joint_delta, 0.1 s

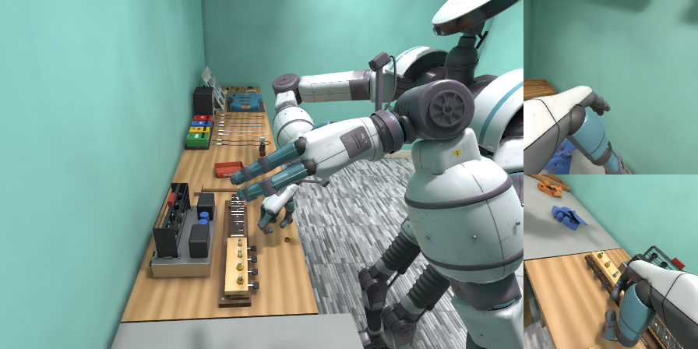R joints 93 44 -103 127 31 -65 77, 551 -24 93, 0 1 -100, 92 38 1, 15, tips 24 33 133, 26 83 135, 9 54 93. L joints 51 40 2 133 37 -94 90, 660 298 506, 60 -57 -56, -71 -70 -5, 119, tips 21 14 152, 30 -130 154, 6 -130 154. Torso joints 523. Base. Camera 764 724 738, -18 -85 -49, -98 19 3

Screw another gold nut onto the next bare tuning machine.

R487555474527485575426501t500499500i500500500m500500500 L501500499500499499500500 B500500500
